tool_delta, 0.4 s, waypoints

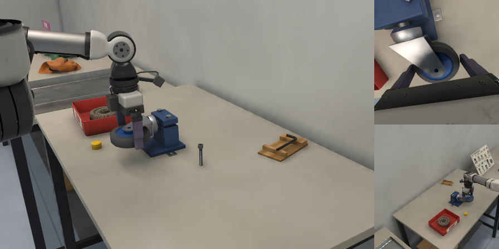R -159 402 898, 0 100 0, 48 0 -88, 110. Base. Camera 473, -1 39 92, 100 4 0

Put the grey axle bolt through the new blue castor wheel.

R500500450500500499500 B500500500
